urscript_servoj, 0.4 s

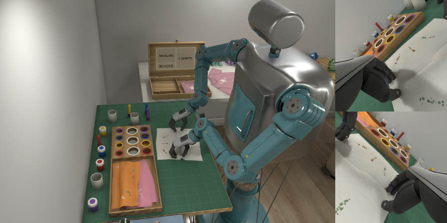R joints 43 63 -97 123 -7 -63 99, 334 -257 776, 2 0 -100, 100 -5 2, 23, tips 14 26 124, 21 63 124, 4 66 125. L joints 35 4 -81 92 -7 -85 79, 365 -60 775, 1 0 -100, -100 5 -1, 25, tips 14 -26 124, 21 -65 124, 4 -67 125. Torso joints 344. Base. Camera 598 814 1696, -15 -80 -59, -99 15 4
servoj([0.7526, 1.0968, -1.6887, 2.1553, -0.1283, -1.0938, 1.7313]) # right
rq_move(194) # right
set_thumb([0.014, 0.026, 0.124]) # right
set_index([0.021, 0.063, 0.124]) # right
set_middle([0.004, 0.066, 0.125]) # right
servoj([0.6038, 0.0732, -1.4165, 1.6110, -0.1276, -1.4849, 1.3792]) # left
rq_move(190) # left
set_thumb([0.014, -0.026, 0.124]) # left
set_index([0.021, -0.065, 0.124]) # left
set_middle([0.004, -0.067, 0.125]) # left
set_torso([0.344])
set_base([0.000, 0.000, 0.0000])

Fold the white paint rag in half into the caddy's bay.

servoj([0.7489, 1.0901, -1.6869, 2.1358, -0.1402, -1.0848, 1.7392]) # right
rq_move(255) # right
set_thumb([0.020, 0.067, 0.107]) # right
set_index([0.020, 0.040, 0.115]) # right
set_middle([0.005, 0.051, 0.120]) # right
servoj([0.6003, 0.0729, -1.4200, 1.5980, -0.1338, -1.4740, 1.3846]) # left
rq_move(255) # left
set_thumb([0.020, -0.066, 0.108]) # left
set_index([0.020, -0.041, 0.115]) # left
set_middle([0.005, -0.052, 0.120]) # left
set_base([0.000, 0.000, 0.0002])
